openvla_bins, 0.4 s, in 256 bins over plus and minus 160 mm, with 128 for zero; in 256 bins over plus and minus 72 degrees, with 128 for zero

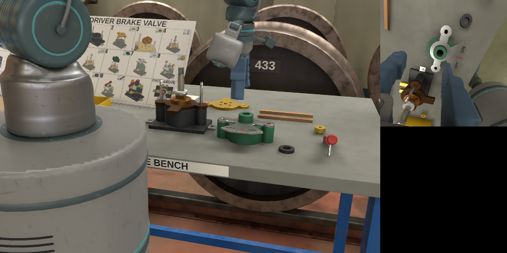R 119 -81 1059, -1 94 33, -26 32 -91, 74. Camera 1251, 1 -94 -33

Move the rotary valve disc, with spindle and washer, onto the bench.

72 88 145 124 128 129 211
